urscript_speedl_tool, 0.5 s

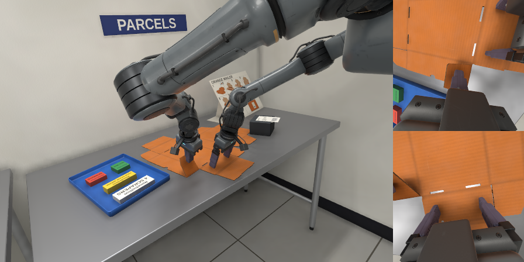R 59 472 856, -27 94 23, 65 0 76, 94. L -66 431 808, -7 92 39, 71 32 -63, 0. Base. Camera 490, -3 36 93, 100 9 0

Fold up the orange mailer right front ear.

speedl(in_tool([0.000, 0.000, 0.000, 0.00, 0.00, 0.00]), a=5) # right
rq_move(0) # right
speedl(in_tool([-0.017, -0.030, 0.063, -0.29, -0.01, -0.08]), a=5) # left
rq_move(255) # left
set_base([0.000, 0.000, 0.000])
